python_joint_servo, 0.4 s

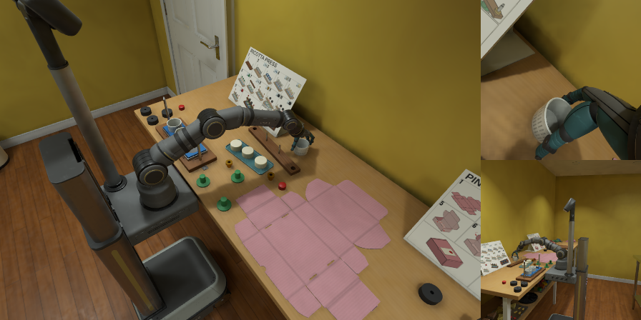R joints 8 58 -10 51 18 36 -14, 697 -119 918, 0 0 -100, 99 -13 0, 81, tips 13 -8 104, 20 86 105, 5 87 106. Torso joints 539. Base. Camera -78 -744 1780, 41 58 -71, 82 -58 0
arm.servo_j([0.140, 1.011, -0.172, 0.885, 0.310, 0.623, -0.247])
arm.gripper.move(0.081)
arm.move_thumb(0.013, -0.008, 0.104)
arm.move_index(0.020, 0.086, 0.105)
arm.move_middle(0.005, 0.087, 0.106)
torso.move(0.539)
base.move(0.000, 0.000, 0.000)

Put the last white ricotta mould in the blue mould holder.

arm.gripper.move(0.059)
arm.move_thumb(0.013, 0.004, 0.105)
arm.move_index(0.020, 0.075, 0.105)
arm.move_middle(0.005, 0.074, 0.106)
